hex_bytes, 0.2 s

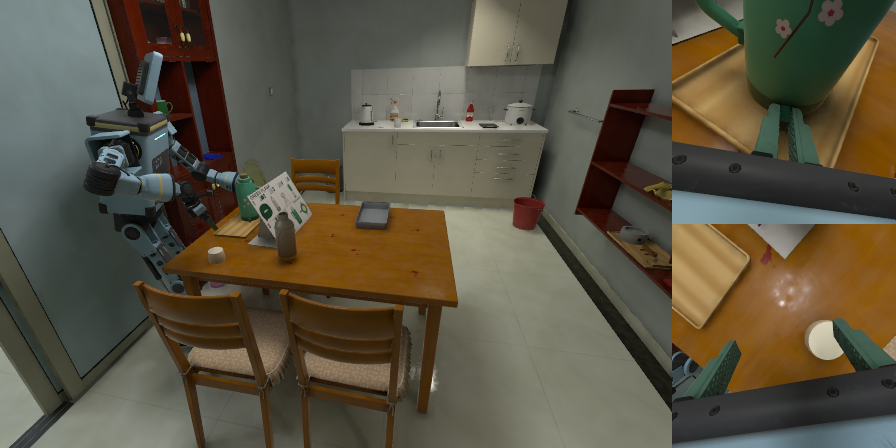R -610 653 1388, 33 91 26, 61 0 -79, 102. L -556 790 1862, 19 47 -87, -98 0 -21, 11. Base. Camera 1564, -1 44 90, 100 3 0

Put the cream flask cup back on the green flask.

62E9898437B17FF89912D800800800800800800FF8800800800
